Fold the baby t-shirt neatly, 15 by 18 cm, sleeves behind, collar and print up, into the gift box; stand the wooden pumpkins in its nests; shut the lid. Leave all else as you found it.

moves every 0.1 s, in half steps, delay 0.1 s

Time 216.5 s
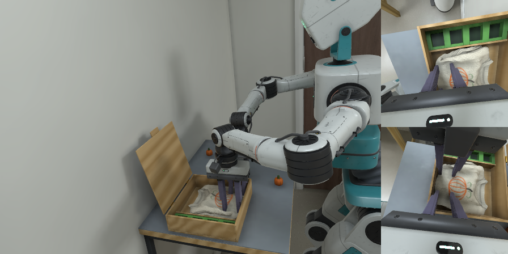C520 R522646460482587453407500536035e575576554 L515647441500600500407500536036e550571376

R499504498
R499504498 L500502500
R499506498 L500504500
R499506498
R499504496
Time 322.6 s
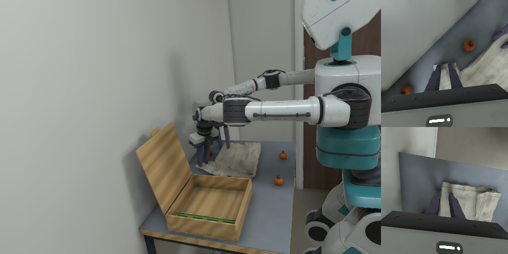C520 R523652572505600498593494464023e592577592 L493650535485596522583500556022e527565451

R504506500500500500495 L500508500498500501495
R504506500
R504506500500502500496 L502506499499500498495
hold
R504506499500500500496 L499508498500500500497
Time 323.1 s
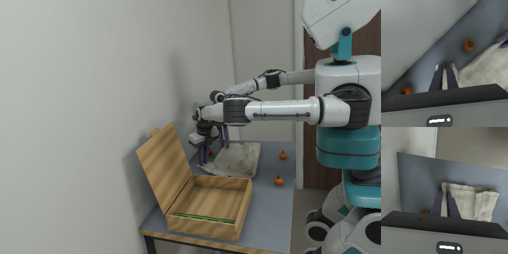C520 R524652572505600498593495464014e593577594 L493650535486597521583500556012e527566452

hold
R504506499500500500497 L499508498500500500497
R504506500
R504506500
R506506498
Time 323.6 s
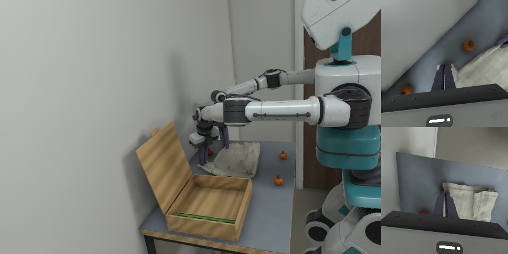C520 R525652571504600498593495464006e594577594 L493650535485596522583500556004e527565452

hold
R504508500499500498500
R503506501
hold
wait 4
R503502501503500501500 L503498497500498500500
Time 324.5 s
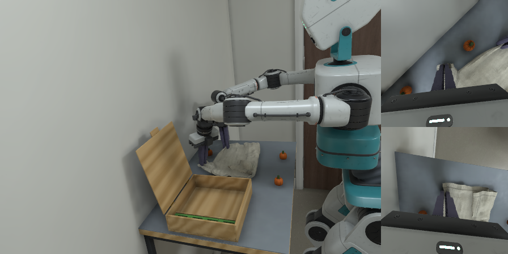C520 R526652571504600498593495464006e594577595 L493650535485596522583500556004e527566452

R503498501503500503500 L507488495502496499500
R504494499502500506500 L509480497503496501500
R504492499503500507500 L511476496503496503500
R502492499503500509495 L511478494504494505500
R501492497503500509500 L509480497506494504500
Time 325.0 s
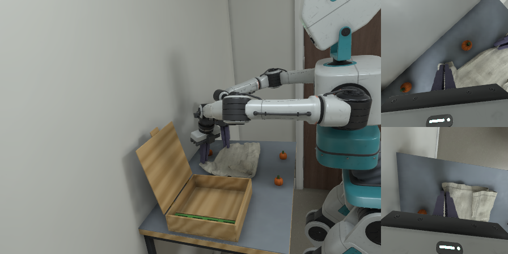C520 R526650571500600500593500464005e596576597 L495647534483596523581500558004e526562448

R502492499503500509500 L511480496505494502500
R502492499503500509500 L513482495505494502500
R502492499503500509500 L515482494503492503500
R504494500504500511500 L516484492503490503500
R504494499504500511500 L518484491506490504500
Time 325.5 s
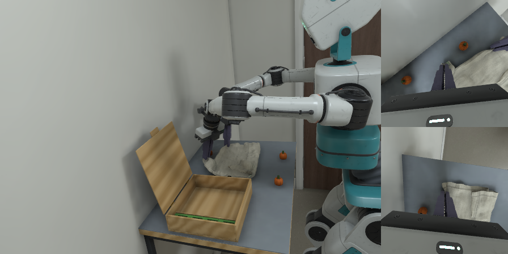C520 R527648571491600504593510464003e600574601 L499641532478594526577500564004e526558443

R504492499504500511500 L518484491506490504500
R504492499504500511500 L521484492504490505500
R506494498505500513500 L522484492504490505500
R507496497505500513500 L522486492504488505500
R506496498505500513500 L522490490506488504500
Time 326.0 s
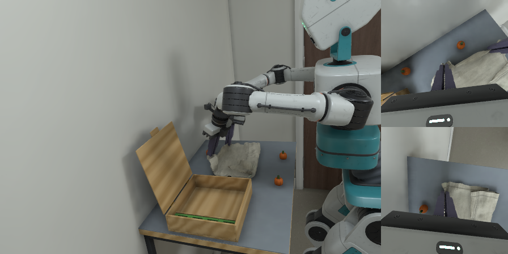C520 R528646570479597508591522465003e605574605 L504637530471591528571500571004e527553439

R506496498505500513500 L522494492504488505500
R507498497505500513500 L522496492505488507500e504482500
R507498497505500513500 L522498492505488507500
R506498498505500513500 L522500492505488507500
R506498498505500513500 L522500492505488507500
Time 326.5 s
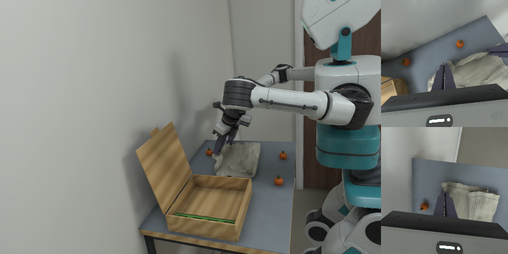C520 R530645570467593513587536466003e610574609 L510635528463588529562500579004e527549438

R506498498505500513500 L524502491505488507500
R507498497506500515500 L524502491505486507500
R507500497507500514500 L524502489505486507500
R507500497507500512500 L522502490505488509500
R507500497505500513500 L522504490503488509500
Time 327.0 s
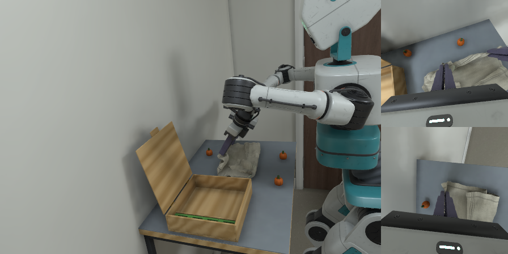C520 R532645569454587518581549469003e613576611 L517635525453584528551500586004e528549440

R506500498505500513500e515524505 L521504492503488507500
R506500498504500511500 L519504493503488507500
R506500498504500511500e516534503 L516506492502488506500
R506502498504500511500e520544503 L516506492502488506500
R504502499505500513500e520542501 L517508494503490507500
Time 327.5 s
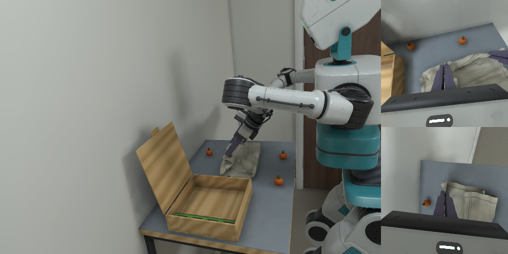C520 R533645568445581522575559471003e617582612 L522636522444579525541500591004e528550446

R504502499504500511500e516538498 L515508494503490507500
R506502498504500511500e518538497 L513510495502490506500
R506504498504500511500e516534496 L513512495502492506500
R504504499504500511500e516530496 L512514493502492506500
R504504499503500509500e515528494 L512516493502492506500
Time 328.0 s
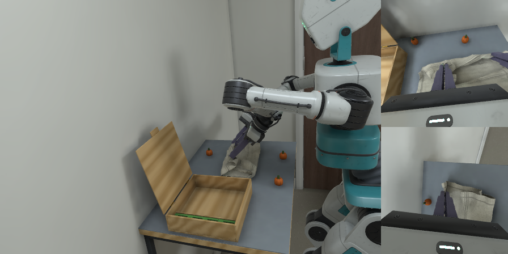C520 R535645568436573525568568474003e622592611 L526639521437575522533500595004e529553453

R504504499503500509500e513524495 L511516496502492506500
R504504499503500507500e511522496 L509514497500492504500
Re507514497 L506508498
R500500500501500502500
hold
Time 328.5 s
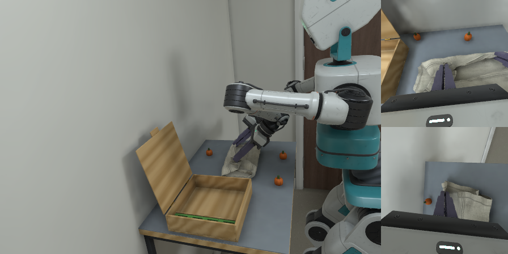C520 R536646567431568527563574476003e625598610 L529642520432572518526500597004e530557460

hold
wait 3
R500502500
hold
hold
hold
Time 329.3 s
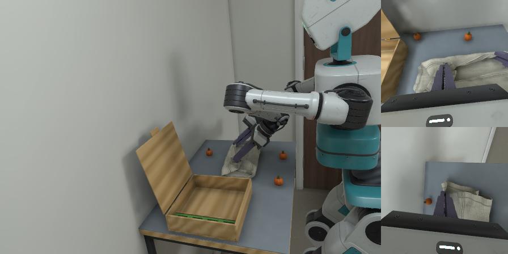C520 R536646567431567527563574476003e626599610 L529642520433572518526501596004e530557460

R502500499 L504502499504500505500
R504500499502498499500 L506502498505500509500
R506500498 L507502497503500507500
R506500498502498499500 L507500497502500506500
R506502498501498497500e497492503 L507502495500498506500e506502521
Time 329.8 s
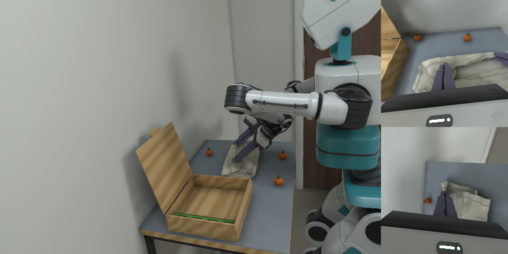C520 R537646567431568527563574477003e626599610 L530643519429568520526499596004e531559462

R506500498501498497500 L507502497500498506500
R504500499 L507500497502500506500
R504500499502498499500 L507502497502500506500
R506500498 L507502495500500506500
R506500498501498497500 L507502497503500507500
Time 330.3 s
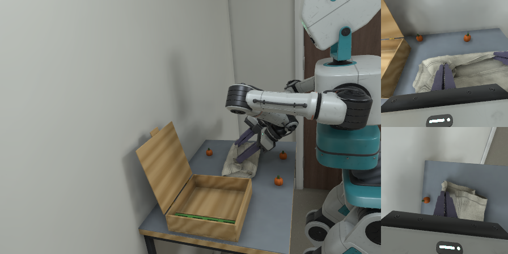C520 R538647566432568526565573479003e626597611 L532643518425563520526499597004e532560466

R504502499501498497500 L507502497503500507500
R504500499502498499500 L507502497500500506500
R504500499502498499500 L507500497500500506500
R503500497501498497500 L506500498502500506500
L503500497
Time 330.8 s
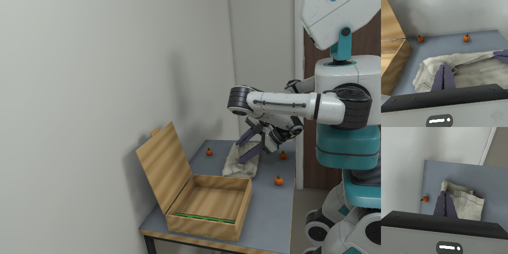C520 R539647566433569526567572481003e626597611 L534643518421558521526500597004e534563470

hold
hold
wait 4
R501498502
hold
R500500500
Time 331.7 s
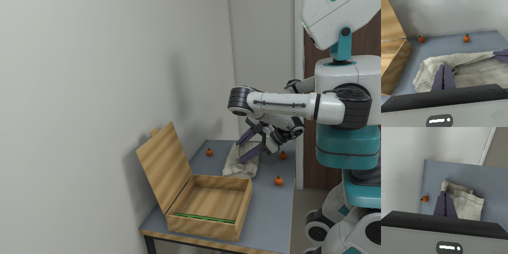C520 R539646566433569526567572481003e626597611 L535643517421557522526499597004e534563471

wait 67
R500500500500500500510 L500502500500500500509
R500498500 L500502500498500501518
hold
R502498499500500500514 L500502500500500500524
R502498499
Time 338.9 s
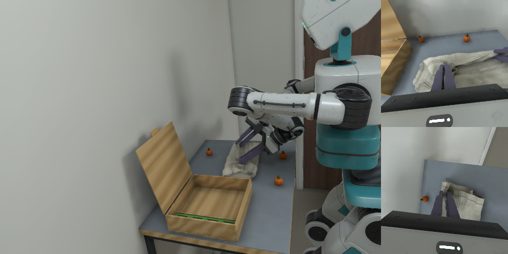C520 R539646566433570526567572481013e626597611 L535643517421557521526500597014e534563471

R502496499 L500500500
R502496499
R504496499 L500498500499500498500
R506494498 L502496499499500496500
R509490497499500498500 L506494498498502494503
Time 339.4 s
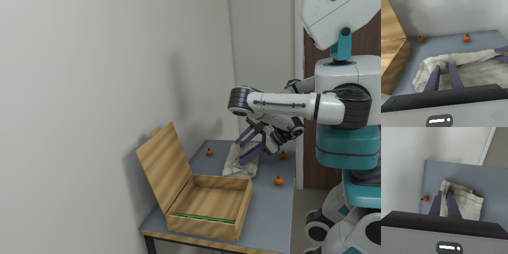C520 R540645565433570526567572481017e626597611 L535644517421557521526500597028e534563471

R515486494498500494500 L509490497497502493500
R519484493497500493500 L513484495498502488500
R519482493498500490500 L515480494496502484500
R517480494497500491500 L513478495496502482500
R513482495496500489500 L511480496495502481500
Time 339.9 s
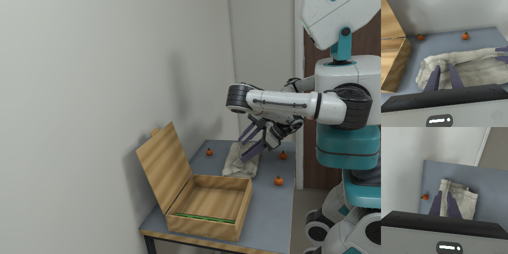C520 R544642564437574525571568480017e625595612 L537640516427565521528500596028e532559466

R509482497495500487500 L507480497493504481500
R504482499495500487500 L502482499494504483500e493472464
R500484500495500487500 L500482500496502482500
R500484500494500485500e482476498 L498484501495502481500
R500484500494500483503 L494484500493502481500
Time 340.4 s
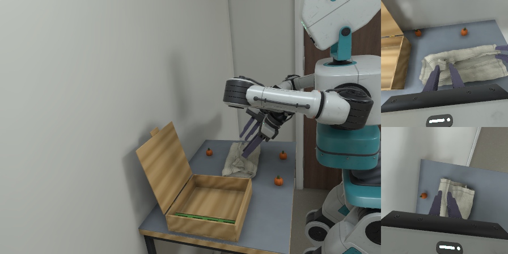C520 R546637563446581521578558478017e623590612 L539634516440578519530500595031e530552455

R500484500493500481500 L492484501493502481500
R498484501493500481504 L493482503494504479500
R498484501492500479500 L493482503494504479500
R498484501492502478500 L490482502492502479500
R498482501491502476500 L487482505492502478500
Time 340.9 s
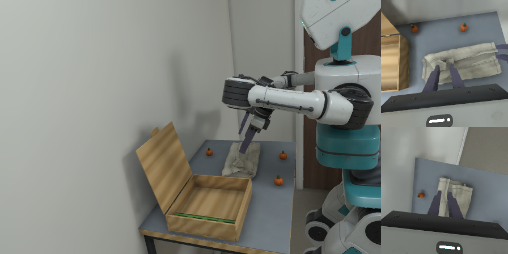C520 R546632563462591515588541474021e617585611 L537630516457589515533500594031e528549445

R498484501491500476504 L485484506491504476500
R496482501490500474500 L484484504491504476500
R497484503491500476500 L483484506492504478500
R498490501494500485500 L489490504495502487500
hold
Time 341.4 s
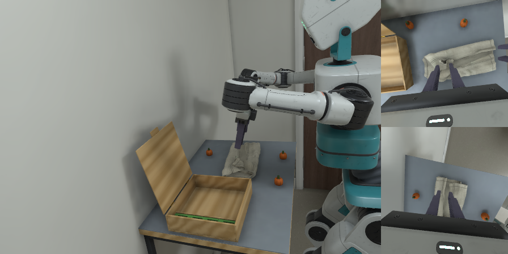C520 R546627563485599506594516471025e610581608 L533625517479597508536500593031e527550440

hold
hold
R501500504501488502500 L487510505499500496497
R503500507503476503503 L476518509498500494494
R505500509503474503500 L474522512497500493500
